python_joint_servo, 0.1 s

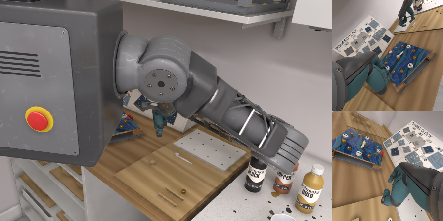R joints 12 58 -39 130 28 -63 41, 424 -195 978, 0 2 -100, 95 30 1, 14, tips 17 26 107, 17 67 108, 7 43 74, -10 41 66. L joints 114 43 -143 99 -36 24 123, 539 186 1035, 1 0 -100, -39 92 0, 0, tips 21 -44 80, 18 -48 125, 7 -44 74, -10 -40 66. Torso joints 558. Base. Camera -474 -300 1522, 89 8 -45, 12 -99 6
right.servo_j([0.201, 1.012, -0.679, 2.276, 0.484, -1.104, 0.724])
right.gripper.move(0.014)
right.move_thumb(0.017, 0.026, 0.107)
right.move_index(0.017, 0.067, 0.108)
right.move_middle(0.007, 0.043, 0.074)
right.move_ring(-0.010, 0.041, 0.066)
left.servo_j([1.997, 0.757, -2.493, 1.720, -0.623, 0.419, 2.141])
left.gripper.move(0.000)
left.move_thumb(0.021, -0.044, 0.080)
left.move_index(0.018, -0.048, 0.125)
left.move_middle(0.007, -0.044, 0.074)
left.move_ring(-0.010, -0.040, 0.066)
torso.move(0.558)
base.move(0.000, 0.000, 0.000)

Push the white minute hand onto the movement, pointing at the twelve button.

right.servo_j([0.076, 1.055, -0.616, 2.329, 0.336, -1.183, 0.970])
right.move_thumb(0.018, 0.026, 0.107)
right.move_middle(0.007, 0.043, 0.073)
right.move_ring(-0.010, 0.041, 0.065)
left.servo_j([1.997, 0.755, -2.494, 1.719, -0.623, 0.419, 2.142])
left.move_index(0.017, -0.048, 0.124)
left.move_ring(-0.010, -0.040, 0.067)
